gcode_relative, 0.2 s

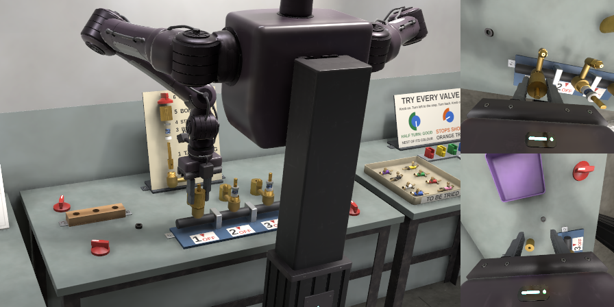R 365 -257 156, 0 0 -100, -100 10 0, 54. L 264 114 105, 0 0 -100, 11 -99 0, 35. Base. Camera -1121 741 896, 82 -42 -40, -43 -90 6

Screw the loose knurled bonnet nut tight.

T2 G91 G1 X0.0 Y0.0 Z0.0 A0.0 B0.0 C0.0 S48.0
